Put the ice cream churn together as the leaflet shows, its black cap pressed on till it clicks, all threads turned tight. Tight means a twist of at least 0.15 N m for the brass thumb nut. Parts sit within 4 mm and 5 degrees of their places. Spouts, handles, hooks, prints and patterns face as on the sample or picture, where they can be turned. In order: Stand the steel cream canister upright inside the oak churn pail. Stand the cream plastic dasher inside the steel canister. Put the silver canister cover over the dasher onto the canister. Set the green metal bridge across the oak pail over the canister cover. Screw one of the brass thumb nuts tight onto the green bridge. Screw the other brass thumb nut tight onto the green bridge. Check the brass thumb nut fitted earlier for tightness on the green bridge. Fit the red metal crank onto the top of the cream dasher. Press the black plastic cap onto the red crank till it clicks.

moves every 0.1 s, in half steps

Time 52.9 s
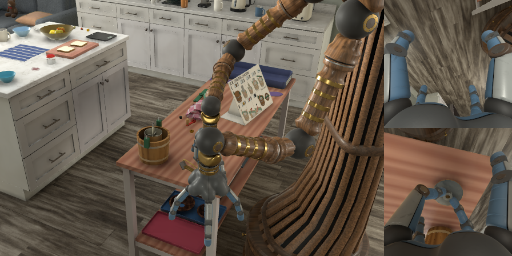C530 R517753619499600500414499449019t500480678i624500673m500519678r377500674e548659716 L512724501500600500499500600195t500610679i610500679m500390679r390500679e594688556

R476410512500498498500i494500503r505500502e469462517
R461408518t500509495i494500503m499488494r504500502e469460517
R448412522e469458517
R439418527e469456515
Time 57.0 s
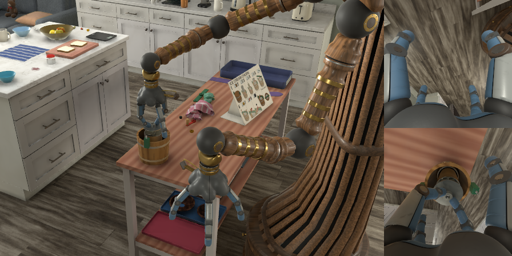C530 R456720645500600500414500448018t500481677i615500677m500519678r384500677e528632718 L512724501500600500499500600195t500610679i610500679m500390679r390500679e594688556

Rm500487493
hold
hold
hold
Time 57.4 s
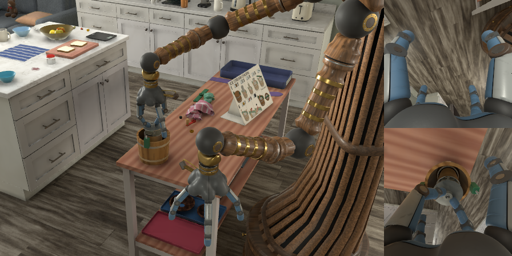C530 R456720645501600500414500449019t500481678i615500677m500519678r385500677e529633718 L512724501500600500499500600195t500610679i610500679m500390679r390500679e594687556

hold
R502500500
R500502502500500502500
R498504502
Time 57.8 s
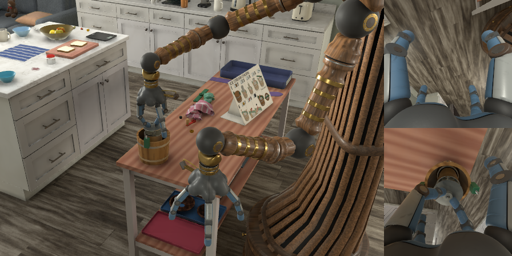C530 R456720645500600500414500449019t500481678i615500677m501519678r385500677e529633718 L512724501500600500499500600195t500610679i610500679m500390679r390500679e594687556

R500504498
R505504495
R509504495
R510504500
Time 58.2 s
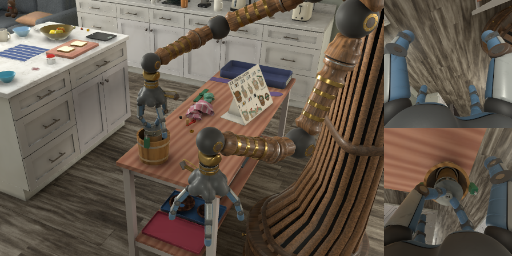C530 R456720644500600500414500449019t500481678i615500677m501519678r385500677e529633717 L512724501500600500499500600195t500610679i610500679m500390679r390500679e594687556

R510504504
R507504507
R505504509
R500504510
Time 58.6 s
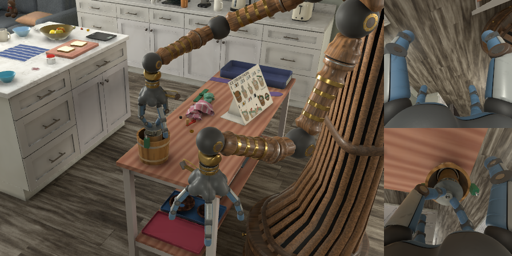C530 R457720645500600500414500449019t500481677i615500677m501519677r385500677e529633719 L512724501500600500499500600195t500610679i610500679m500390679r390500679e594687556

R497504508
R495504505
R500504500
R503506496
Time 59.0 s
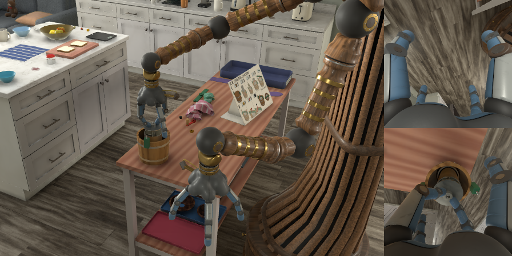C530 R456720645500600500414500449018t500481677i615500677m501519677r385500677e529633718 L512724501500600500499500600195t500610679i610500679m500390679r390500679e594687556

R504510499
R504514501
R502518502m498487494
R502524502
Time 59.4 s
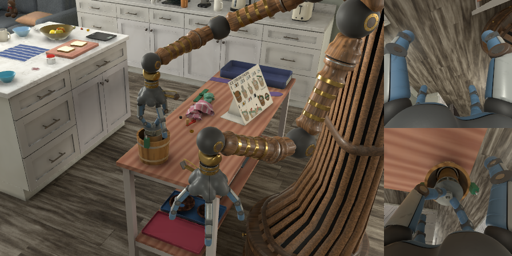C530 R456721644500600500414500449018t500481677i615500677m501519677r385500677e529633717 L512724501500600500499500600195t500610679i610500679m500390679r390500679e594687556

R502500502m499487494
hold
R502500502
hold
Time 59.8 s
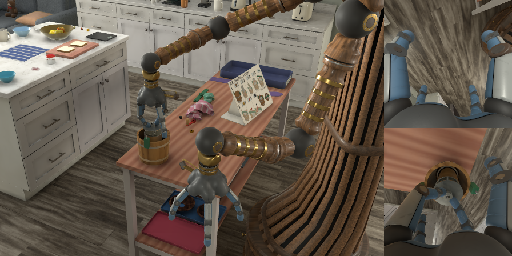C530 R456720644500600500414500449019t500481677i615500677m500519678r385500677e529633718 L512724501500600500499500600195t500610679i610500679m500390679r390500679e594687556

hold
hold
R502502502
R497504504
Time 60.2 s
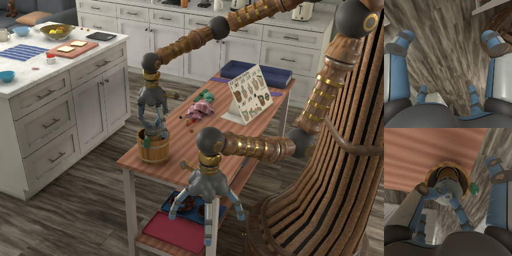C530 R456720644500600500414500449019t500481677i615500677m500519678r385500677e529634718 L512724501500600500499500600195t500610679i610500679m500390679r390500679e594687556

R497506506
R501506508
R507506507
R512506504
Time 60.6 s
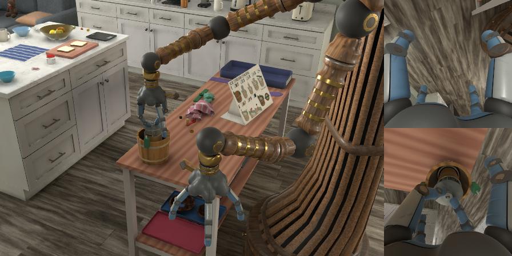C530 R456720645500600500414500448019t500481677i615500677m501519678r385500677e530634718 L512724501500600500499500600195t500610679i610500679m500390679r390500679e594687556

R512506500
R509506497
R505506495
R501506494
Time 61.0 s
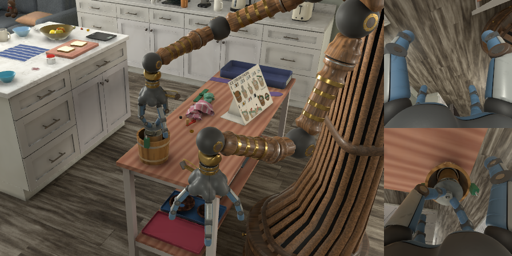C530 R457720644499600500414499449019t500481677i615500677m501519678r385500677e530634718 L512724501500600500499500600195t500610679i610500679m500390679r390500679e594687556

R499506496
R496506499
R497506504
R501506506
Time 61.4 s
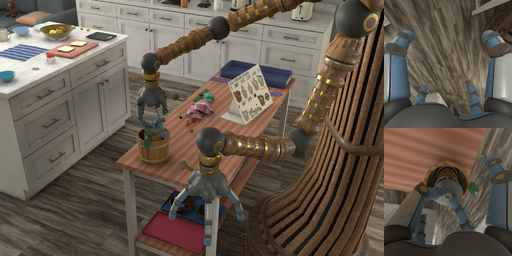C530 R456720644500600500414500449019t500481677i615500677m500519678r385500677e529634717 L512724501500600500499500600195t500610679i610500679m500390679r390500679e594687556

R505508507
R507512505
R506516503
R504520501
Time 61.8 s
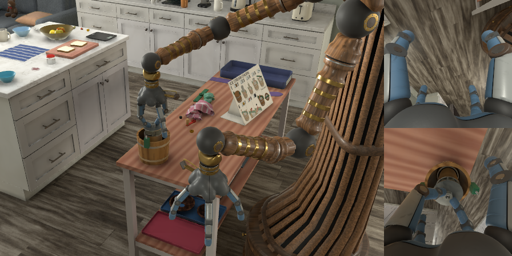C530 R456720645499600500414499449018t500481677i615500677m501519678r385500677e530634718 L512724501500600500499500600195t500610679i610500679m500390679r390500679e594687556

R502500502
hold
R502500502
hold
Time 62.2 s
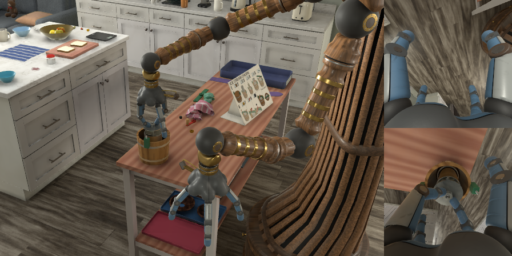C530 R456720645500600500414500449019t500481677i615500677m501519678r385500677e530634718 L512724501500600500499500600195t500610679i610500679m500390679r390500679e594687556

hold
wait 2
R502502500
R500502502
hold
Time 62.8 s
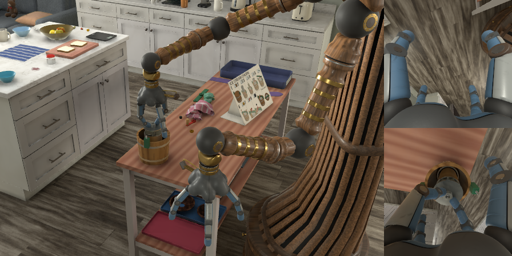C530 R456720645500600500414500449019t500481677i615500677m501519678r385500677e530634718 L512724501500600500499500600195t500610679i610500679m500390679r390500679e594687556

R500504502
R498504502
R497502504
R498504502
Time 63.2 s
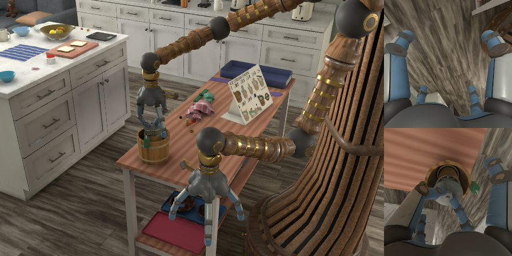C530 R455720645500600500414500449019t500481677i615500677m501519678r385500677e529634717 L512724501500600500499500600195t500610679i610500679m500390679r390500679e594687556

R498504502
R500506502
R502510502
R504512501
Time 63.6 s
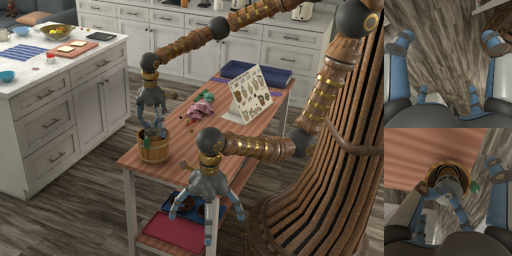C530 R455720645500600500414500449018t500481677i615500677m501519678r385500677e529634717 L512724501500600500499500600195t500610679i610500679m500390679r390500679e594687556

R506516501
R502498502
R500498502
hold
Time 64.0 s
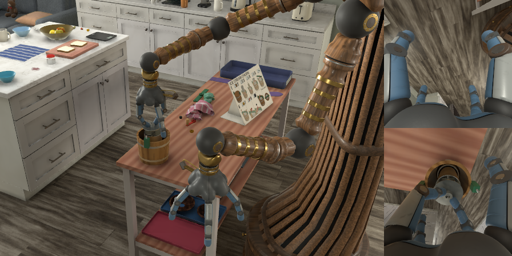C530 R455720645500600500414500449019t500481677i615500677m501519678r385500677e529634717 L512724501500600500499500600195t500610679i610500679m500390679r390500679e594687556

hold
hold
hold
hold
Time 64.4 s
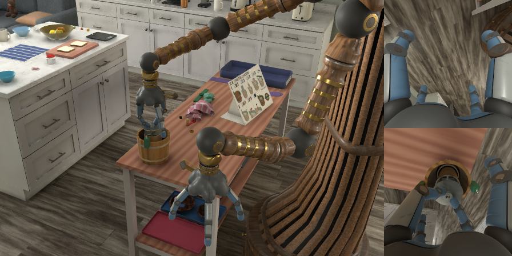C530 R455720645500600500414500449019t500481677i615500677m501519678r385500677e529634717 L512724501500600500499500600195t500610679i610500679m500390679r390500679e594687556

R506502501501500504500
R508504499501500508500
R510506500502500510500
R512510500502500510500
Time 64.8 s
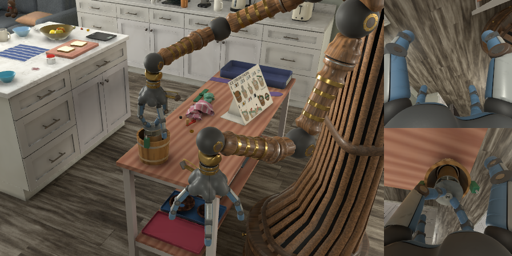C530 R456720645494600502414495449018t500481677i615500677m501519678r385500677e530635719 L512724501500600500499500600195t500610679i610500679m500390679r390500679e594687556

R508510503495500507500
R503510505486500500500
R499510508485500492500
R499510506488500486500
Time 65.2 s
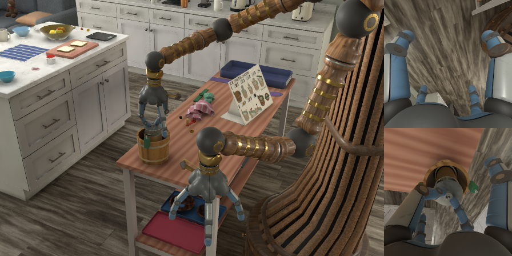C530 R456720645496600493414493449018t500481677i615500677m501519678r385500677e533637723 L512724501500600500499500600195t500610679i610500679m500390679r390500679e594687556

R498510502495498483500
R498510500503498482500
R498498498510500487500
R501492496515500492500
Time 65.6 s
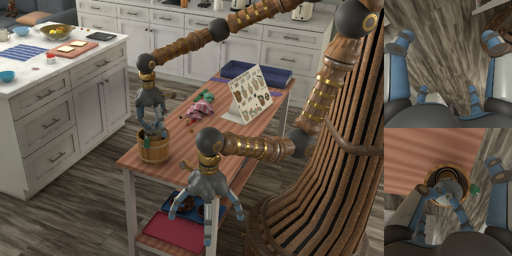C530 R456722645508600497414505449019t500481677i615500677m501519678r385500677e530635716 L512724501500600500499500600195t500610679i610500679m500390679r390500679e594687556

R503494496518500501500
R505496497517500507500e486482474
R506498499512500512500
R506496499505498517500
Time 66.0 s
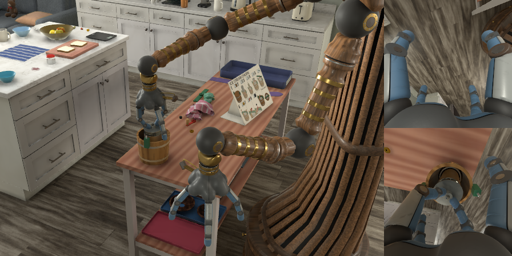C530 R456722644502600508414505449019t500481677i615500677m500519678r385500677e527632712 L512724501500600500499500600195t500610679i610500679m500390679r390500679e594687556

R506500503497498518500
R505498507492500515500
R503498505489500506500
R502500502491500495500
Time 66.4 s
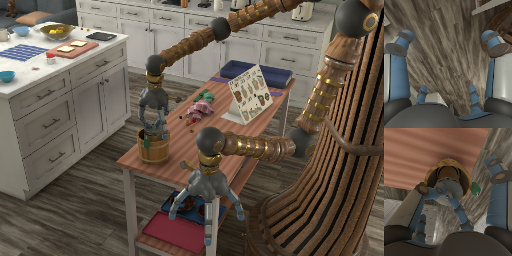C530 R456722645493600503414496449019t500481677i615500677m501519678r385500677e531635719 L512724501500600500499500600195t500610679i610500679m500390679r390500679e594687556

R500502502494500489500
R500504502495500491500
R500506502499500496500
R502506502500500498500
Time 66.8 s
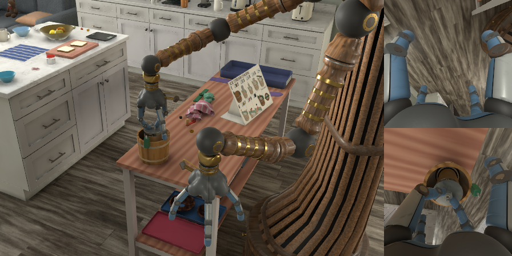C530 R456723645500600500414500449019t500481677i615500677m501519678r385500677e530635717 L512724501500600500499500600195t500610679i610500679m500390679r390500679e594687556

R502506500
R502508500
R502508502
R502508502
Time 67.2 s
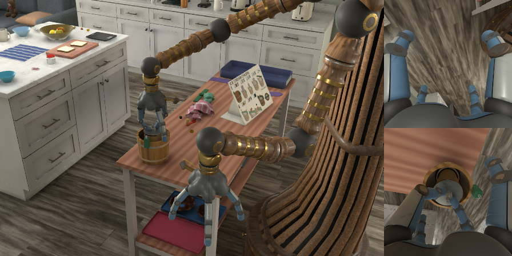C530 R456725645500600500414500449019t500481677i615500677m501519678r385500677e530636716 L512724501500600500499500600195t500610679i610500679m500390679r390500679e594687556

R502508502
R504506501
R504504501m501487493
hold
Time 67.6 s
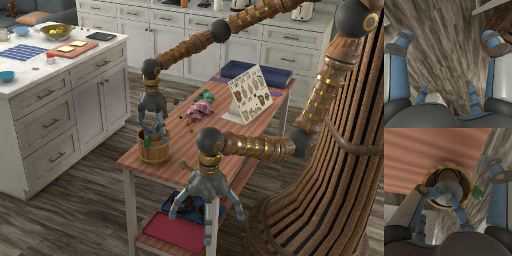C530 R456727645500600500414500449019t500480678i615500677m501519678r385500677e531637716 L512724501500600500499500600195t500610679i610500679m500390679r390500679e594687556

R502500502
hold
Rt500510495i501500500m500486493
R502504502t500516491i502500500m500478487r499500499
R502510502i501500500m500477486r499500500
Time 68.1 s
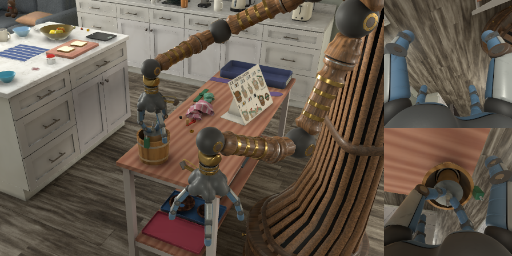C530 R456728645500600500414500449018t500481677i617500677m501519678r384500677e531637715 L512724501500600500499500600195t500610679i610500679m500390679r390500679e594687556

R502512500t500517490e496498489
R502518500
R502524502
R502528502t500515492i499500500m499476486r501500500
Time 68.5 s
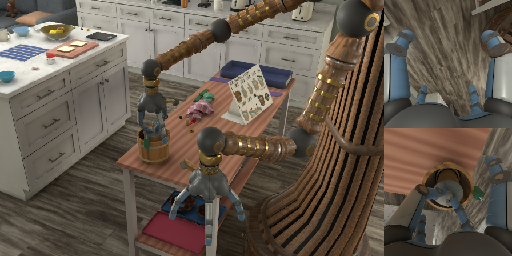C530 R456728645500600500414500449017t500481677i616500677m501518677r383500677e530636715 L512724501500600500499500600195t500610679i610500679m500390679r390500679e594687556

R502530500
hold
R504524503
R504518503
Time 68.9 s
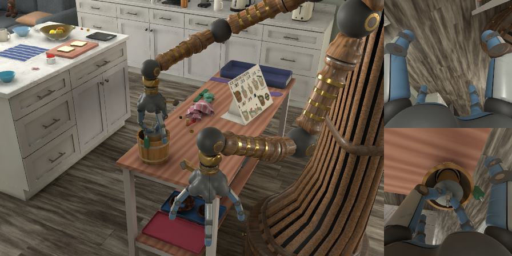C530 R456728645500600500414500449017t500481677i615500677m501518677r384500677e530636714 L512724501500600500499500600195t500610679i610500679m500390679r390500679e594687556

R504512503
R504504501
R504502501
hold
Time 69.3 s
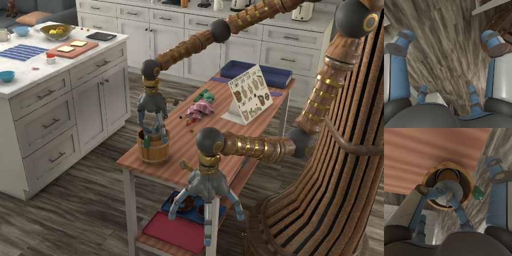C530 R456728645500600500414500449017t500481677i615500677m501518677r384500677e530636715 L512724501500600500499500600195t500610679i610500679m500390679r390500679e594687556

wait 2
Rt500513493m500480488
R502502502t500506497m500491495
Rt500499500m500501500
R502504502t500499500
Rt500498500m500501500
R502500502t500497500m500502500
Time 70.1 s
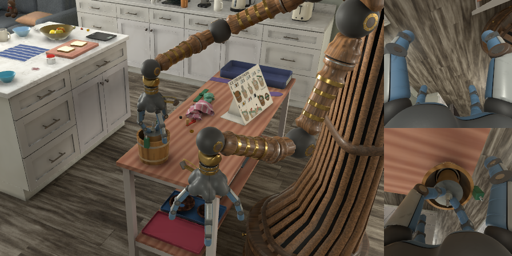C530 R456728645500600500414500449021t500479677i615500677m501520678r384500677e530636715 L512724501500600500499500600195t500610679i610500679m500390679r390500679e594687556

R504490503t500495500i504500498m500506500r496500498
R504474503t500488501i517500491m499513501r484500492
R502448502t500491501i521500489m499511501r479500488
R502432502i517500490m499507501r480500488e486470512
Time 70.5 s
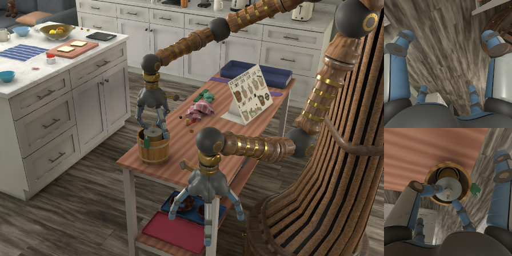C530 R456720645500600500414500449043t500468678i632500668m500531678r368500669e530635717 L512724501500600500499500600195t500610679i610500679m500390679r390500679e594687556

R506440513i515500489r485500489
R512458530500502500500i511500491r490500492
R520480556500504500500r495500495
R529498577500506498500r495500496
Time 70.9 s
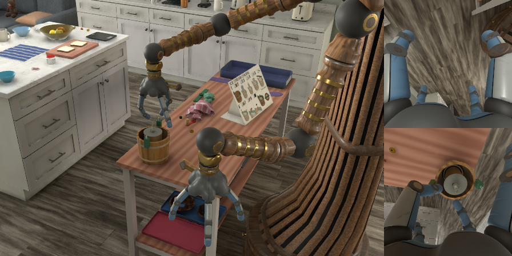C530 R459713653499600500413499450044t500468678i644500659m500532679r359500662e531632726 L512724501500600500499500600195t500610679i610500679m500390679r390500679e594687556

R534508592500508498500i502500498e538514571
R535510601500508498500r497500497e545512576
R537512603500508498500r496500496e551514575
R537514603500510498500r496500496e554514569
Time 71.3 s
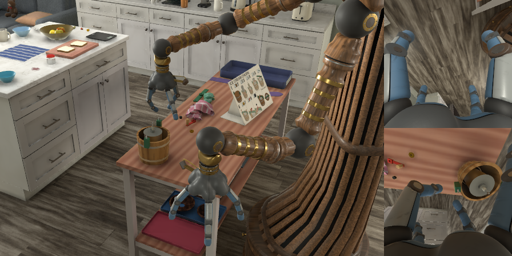C530 R466715675500600500410500456044t500468678i646500657m500532679r358500661e542636744 L512724501500600500499500600195t500610679i610500679m500390679r390500679e594687556

R535514603500510500500r495500496e557514565
R535514603500510500500e557512562
R537516601500512498500e558510556
R537516601500512498500r499500499e557508551
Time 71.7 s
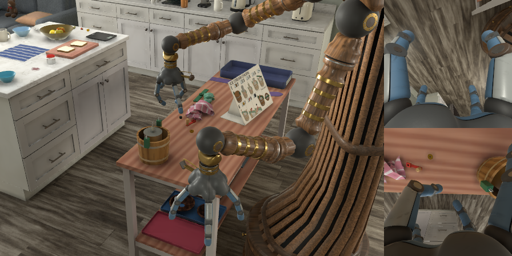C530 R474719698500600499407499464044t500468678i646500657m500532679r354500658e556639759 L512724501500600500499500600195t500610679i610500679m500390679r390500679e594687556

R535516601500512498500e557508547
R535516601502512498500e558506543
R535516599502512500500e558504541
R537516599500512500500e559504539
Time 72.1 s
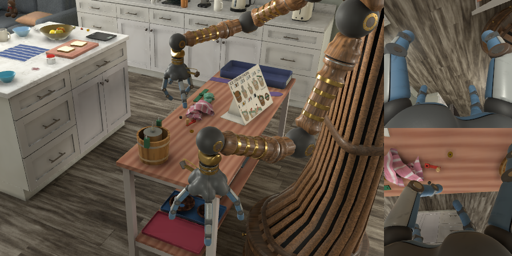C530 R481723720499600500404499472044t500468678i646500657m500532679r354500658e571640770 L512724501500600500499500600195t500610679i610500679m500390679r390500679e594687556

R537516601500512498500e557502535
R535516601500512498500e556502529
R535518599502512500500e555502527
R535520599502514500500e553500524
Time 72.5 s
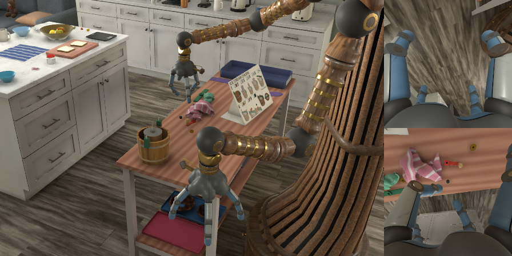C530 R489727742500600500402500482044t500468678i646500657m500532679r354500658e585641777 L512724501500600500499500600195t500610679i610500679m500390679r390500679e594687556

R535518599500514500500e549498522
R535518599500512500500
R535520599502512500500
R535520599502512500500
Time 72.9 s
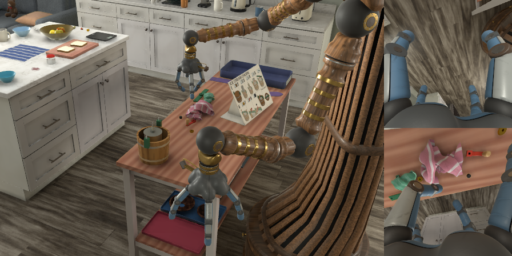C530 R496732764500600500400500491044t500468678i646500657m500532679r354500658e597641782 L512724501500600500499500600195t500610679i610500679m500390679r390500679e594687556

R535520599502510500500e534494513
R535520599500510500500e528492513
R535522599500512500500e525496510
R536524597502510500500e521498507
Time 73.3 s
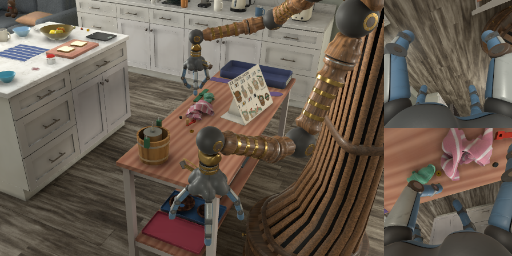C530 R504737786500600499400500499044t500468678i646500657m500532679r354500658e605640784 L512724502500600500499500600195t500610679i610500679m500390679r390500679e594687556

R536524597502510500500e516498504
R534526596502510500500e510500502
R534530594502508500500e502500500
R533532590502506500500
